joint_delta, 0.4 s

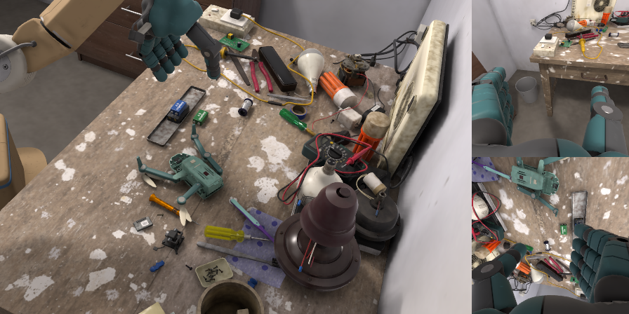R joints 43 38 87 -147 109 61, 648 -404 978, 32 -7 -95, -56 79 -25, 89, tips 0 -61 181, 43 54 184, 14 54 184, -14 54 184, -43 54 184. L joints 6 26 94 71 -40 40, 630 262 835, 79 -49 -36, -54 -84 -4, 156, tips 0 97 180, 43 -93 183, 14 -93 183, -14 -93 183, -43 -93 183. Torso joints 487. Camera 388 -1144 1527, 34 60 -73, 92 -38 11

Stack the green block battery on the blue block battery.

R650431235440510375490t500508500i500496500m500496500r500496500l500496500 L500501500502500499500
